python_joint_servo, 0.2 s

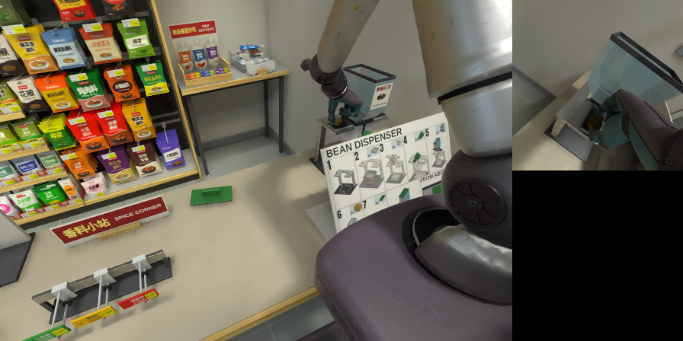R joints 3 40 -10 102 120 -34 -54, 556 -192 1037, 15 -2 -99, 13 -99 4, 14, tips 15 28 124, 15 70 125, 6 44 74, -10 40 66, -21 39 59. Torso joints 823. Base. Camera -7 296 1419, 73 -26 -63, -38 -92 -6
arm.servo_j([0.044, 0.694, -0.172, 1.779, 2.092, -0.590, -0.940])
arm.gripper.move(0.014)
arm.move_thumb(0.015, 0.028, 0.124)
arm.move_index(0.015, 0.070, 0.125)
arm.move_middle(0.006, 0.044, 0.074)
arm.move_ring(-0.010, 0.040, 0.066)
arm.move_little(-0.021, 0.039, 0.059)
torso.move(0.823)
base.move(0.000, 0.000, 0.000)

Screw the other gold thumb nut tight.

arm.servo_j([0.038, 0.736, -0.145, 1.694, 2.220, -0.758, -0.891])
arm.gripper.move(0.000)
arm.move_thumb(0.017, 0.044, 0.119)
arm.move_index(0.018, 0.052, 0.120)
arm.move_middle(0.006, 0.044, 0.071)
arm.move_ring(-0.010, 0.040, 0.064)
arm.move_little(-0.021, 0.039, 0.057)
